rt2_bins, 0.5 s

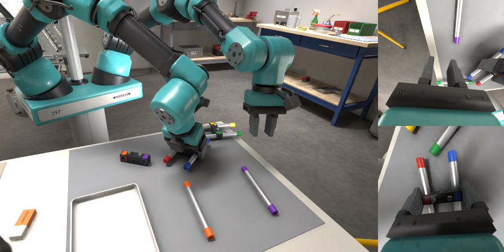R 707 26 27, -17 43 -89, 93 36 -1, 80. L 852 150 101, 16 -13 -98, -65 -76 -1, 31. Camera 1088 -352 398, -62 61 -49, 69 72 4

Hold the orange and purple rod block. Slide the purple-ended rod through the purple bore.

0 128 128 124 128 127 128 1 128 128 128 128 128 128 172
